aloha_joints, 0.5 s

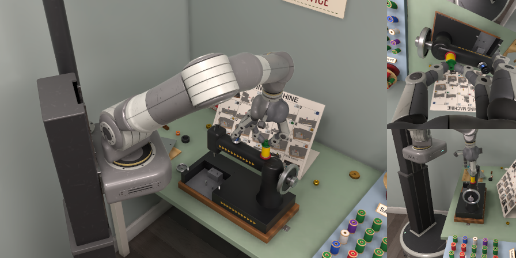R joints 66 48 82 123 -72 69 -111, 497 3 329, 2 8 -100, -71 70 4, 12, tips 0 -19 176, 30 99 175, 0 16 178, -30 99 175. Torso joints 862. Base. Camera -83 -1069 1321, 24 75 -62, 95 -32 -2
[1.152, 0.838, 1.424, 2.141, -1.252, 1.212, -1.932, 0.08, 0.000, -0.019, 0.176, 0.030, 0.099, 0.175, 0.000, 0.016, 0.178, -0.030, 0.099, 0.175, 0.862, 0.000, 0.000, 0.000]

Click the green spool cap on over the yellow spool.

[1.140, 0.846, 1.404, 2.144, -1.262, 1.198, -1.919, 0.00, 0.000, 0.000, 0.167, 0.030, 0.100, 0.174, 0.000, -0.012, 0.165, -0.030, 0.095, 0.176, 0.862, 0.000, 0.000, 0.000]
